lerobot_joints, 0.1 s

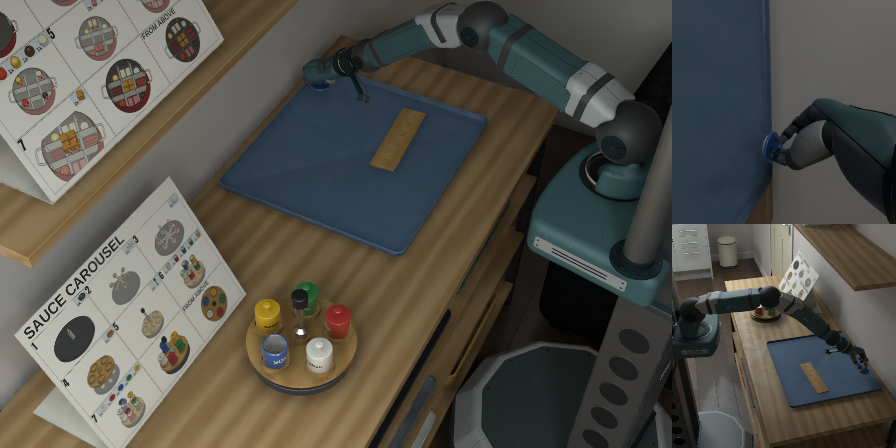R joints 5 72 60 -5 -54, 842 -94 59, 37 -53 -76, 82 57 0, 2, tips 15 35 124, 16 61 125, 7 44 67. Torso joints 666. Base. Camera -294 1330 1473, 42 -55 -73, -79 -61 0
{"j1.pos": 5.5, "j2.pos": 72.0, "j3.pos": 60.4, "j4.pos": -4.9, "j5.pos": -54.4, "grip.pos": 2, "thumb_x.pos": 15.2, "thumb_y.pos": 35.3, "thumb_z.pos": 124.5, "index_x.pos": 15.9, "index_y.pos": 61.4, "index_z.pos": 125.3, "middle_x.pos": 6.6, "middle_y.pos": 43.8, "middle_z.pos": 67.1, "t1.pos": 666.1, "forward.pos": 0.0, "left.pos": 0.0, "turn_left.pos": 0.0}

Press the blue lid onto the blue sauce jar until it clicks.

{"j1.pos": 2.5, "j2.pos": 64.1, "j3.pos": 72.6, "j4.pos": -9.3, "j5.pos": -54.4, "grip.pos": 0, "thumb_x.pos": 15.2, "thumb_y.pos": 42.3, "thumb_z.pos": 122.5, "index_x.pos": 15.9, "index_y.pos": 55.4, "index_z.pos": 123.3, "middle_x.pos": 6.6, "middle_y.pos": 43.7, "middle_z.pos": 66.9, "t1.pos": 666.1, "forward.pos": 0.0, "left.pos": 0.0, "turn_left.pos": 0.0}
